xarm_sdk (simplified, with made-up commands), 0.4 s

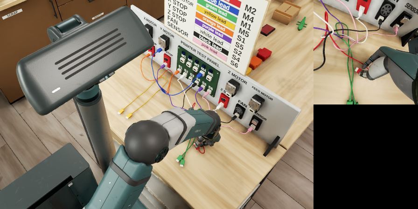R -5 543 18, -28 -33 -90, 35 84 -42, 2, tips 15 33 125, 16 57 125, 6 43 74. Base. Camera 296 27 1009, -45 42 -78, 69 73 -1
arm.set_servo_cartesian([-4.7, 542.5, 17.6, -155.2, -7.1, 154.0])
arm.set_gripper_position(18)
arm.move_thumb(14.6, 33.2, 124.8)
arm.move_index(16.0, 57.1, 125.2)
arm.move_middle(6.2, 43.4, 74.3)
base.move(0.0, 0.0, 0.0)

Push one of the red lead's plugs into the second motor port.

arm.set_servo_cartesian([-2.9, 546.2, 17.3, -161.6, -11.0, 153.7])
arm.set_gripper_position(116)
arm.move_thumb(15.1, 28.0, 123.7)
arm.move_index(13.9, 69.3, 125.2)
arm.move_middle(6.2, 43.2, 74.7)
